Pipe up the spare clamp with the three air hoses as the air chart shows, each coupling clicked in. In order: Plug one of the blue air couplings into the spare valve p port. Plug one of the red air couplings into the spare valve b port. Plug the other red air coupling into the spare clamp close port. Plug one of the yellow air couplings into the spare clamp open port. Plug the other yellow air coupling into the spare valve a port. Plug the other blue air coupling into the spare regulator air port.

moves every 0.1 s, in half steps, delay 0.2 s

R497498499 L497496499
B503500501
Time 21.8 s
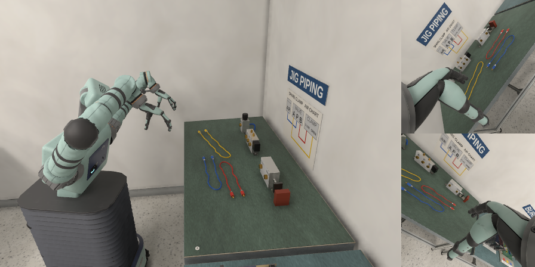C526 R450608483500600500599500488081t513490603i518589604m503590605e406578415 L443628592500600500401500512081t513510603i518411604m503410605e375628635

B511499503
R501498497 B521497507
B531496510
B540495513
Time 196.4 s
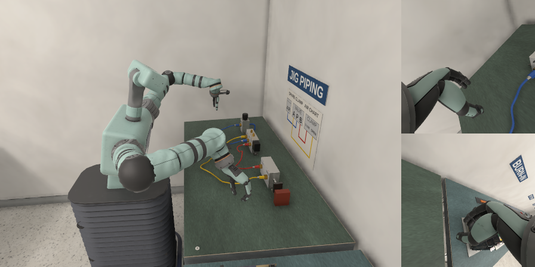C526 R524643416500600500575500433025t513520605i517558605m503558605e453590379 L518648643500600500506500400053t513493604i518428605m503428605e445592628

done
